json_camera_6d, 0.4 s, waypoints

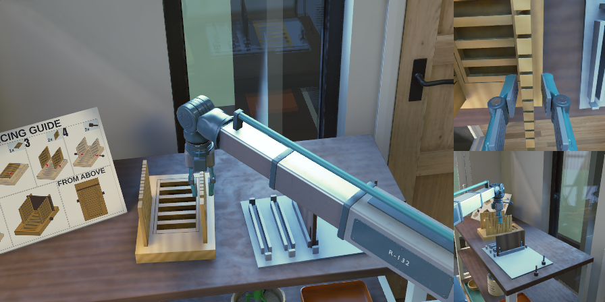R -61 97 1728, 4 81 58, 100 -6 0, 28. Base. Camera 1208, -4 -82 -58
{"arm": {"position": [-0.061, 0.097, 1.728], "rotation": [-0.034, -0.580, 0.814, 0.998, -0.055, 0.002], "gripper": 0.028}, "base": [0.000, 0.000, 0.000]}

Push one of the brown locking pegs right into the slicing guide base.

{"arm": {"position": [-0.053, 0.046, 1.692], "rotation": [0.001, -0.589, 0.808, 0.999, -0.038, -0.028], "gripper": 0.028}, "base": [0.000, 0.000, 0.000]}
